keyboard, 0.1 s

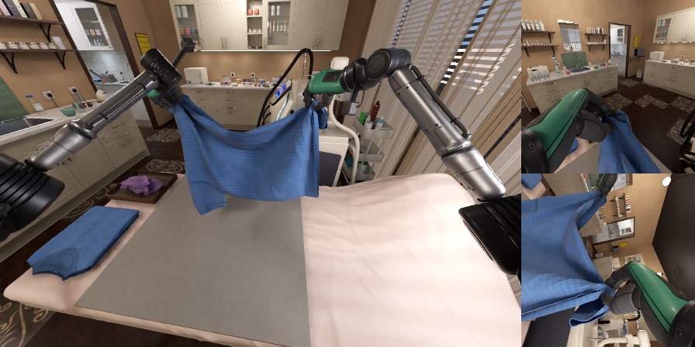R 170 145 567, 10 74 67, -85 -29 44, 2, tips 17 43 122, 21 59 126, 4 59 125, -12 55 122, -28 56 109. L -281 141 628, 9 74 67, 85 29 -43, 2, tips 14 -41 123, 21 -57 125, 4 -59 125, -12 -55 122, -28 -56 109. Base. Head 8 35. Camera 1499, 0 58 82, 100 0 0

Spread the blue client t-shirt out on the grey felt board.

R> a2 w9 i1 x2 L> a4 w8 i1 x2
